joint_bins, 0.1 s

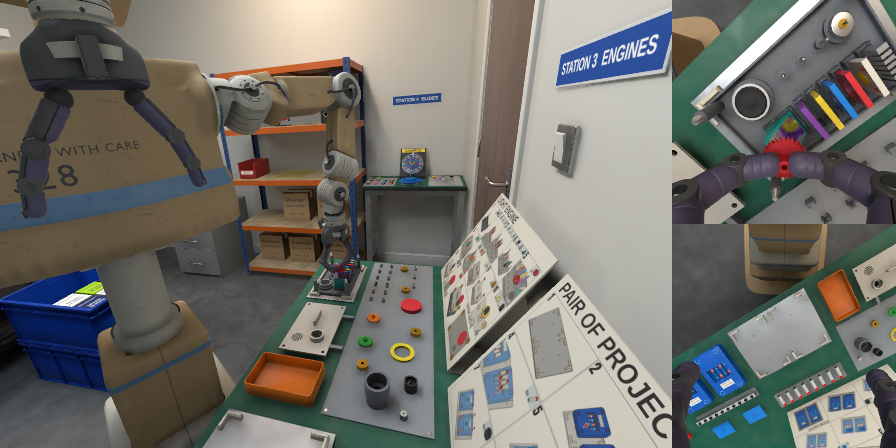R joints 134 -10 -91 85 -84 44 97, 284 10 1228, 0 0 -100, 0 100 0, 126, tips 0 -74 146, 0 74 147. L joints 34 101 -107 126 -18 -26 0, 55 484 852, 0 1 -100, 9 100 1, 4, tips 0 11 129, 0 -10 130. Torso joints 602. Base. Camera 674 -28 1287, -72 60 -34, 66 75 -7

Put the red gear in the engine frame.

128 128 128 128 128 128 128 255 128 128 128 128 128 128 121 123 112 122 156 129 122 1 128 128 128 128 128 128 128 128 128 128
